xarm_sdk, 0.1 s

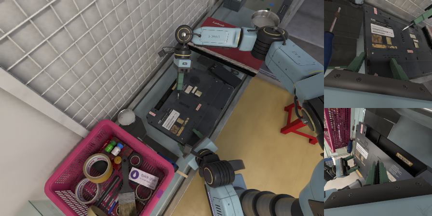R 302 -542 80, 21 63 -75, 1 -76 -65, 9. L 311 -319 37, 21 -73 -65, -84 -48 27, 72. Camera 413 -145 734, -3 -43 -90, -98 17 -5
right.set_servo_cartesian([301.8, -542.4, 79.8, -139.1, -9.6, -7.4])
right.set_gripper_position(71)
left.set_servo_cartesian([311.2, -318.8, 36.8, 157.6, -45.2, -44.0])
left.set_gripper_position(556)

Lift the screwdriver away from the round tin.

right.set_servo_cartesian([303.4, -529.6, 84.2, -134.6, -10.1, -7.2])
right.set_gripper_position(0)
left.set_servo_cartesian([311.3, -318.8, 19.5, 161.2, -44.0, -46.7])
left.set_gripper_position(543)
